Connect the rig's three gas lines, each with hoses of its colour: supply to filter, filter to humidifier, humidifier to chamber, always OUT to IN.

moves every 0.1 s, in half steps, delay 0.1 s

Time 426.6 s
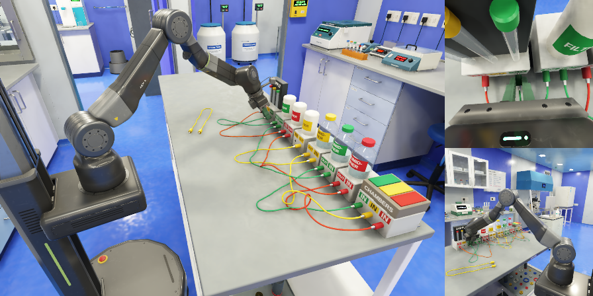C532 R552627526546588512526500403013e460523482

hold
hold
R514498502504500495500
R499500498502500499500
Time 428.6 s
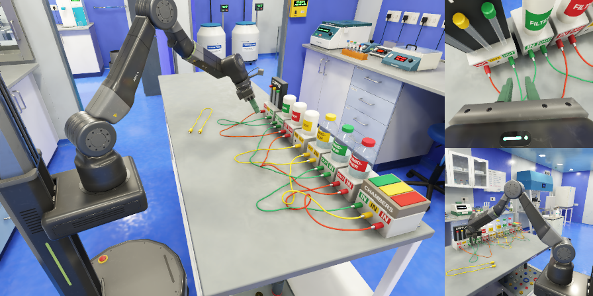C532 R536615521547588498494500400026e448512479

R407498470500576500500
R406500472500576500500
R404498471499576502500
R404500471499576502500
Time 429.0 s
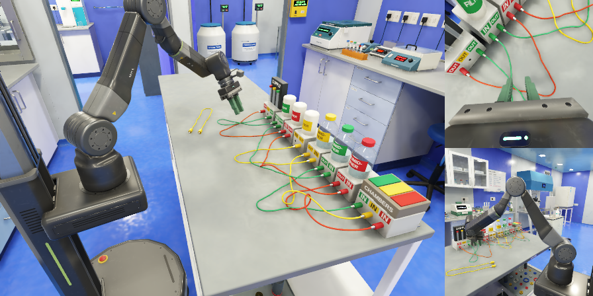C532 R516615515539588473441501419026e439508482

R402500473499576502500
R401500474499576502500
R401500476499576502500
R405502477500574500500
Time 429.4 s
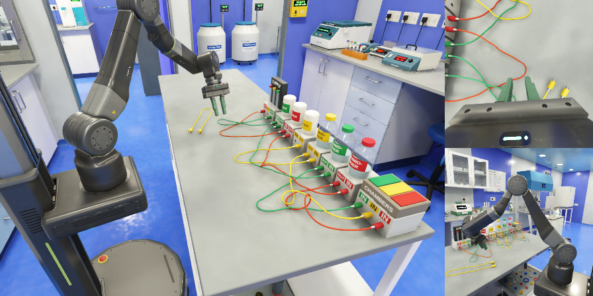C532 R495615509518588456407501464026e434507483

R412506480500568500500
R428514484501554502500
R445520489501540502500
R469520493501524502500
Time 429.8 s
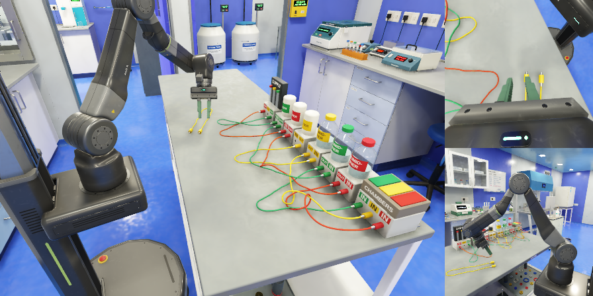C532 R477617505497588453400501508026e431505483

R487518496499512502500
R495512496
R498506499
hold
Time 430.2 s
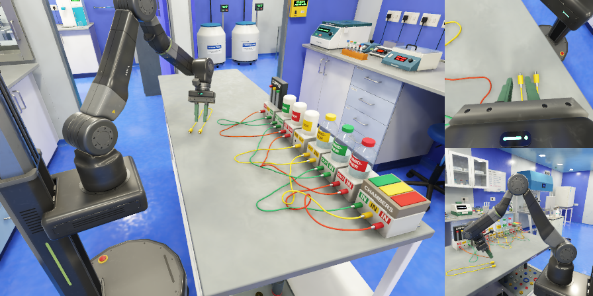C532 R475621505492588453401500517026e431506484

hold
hold
R497512497
R497528497502500499500
R497538497
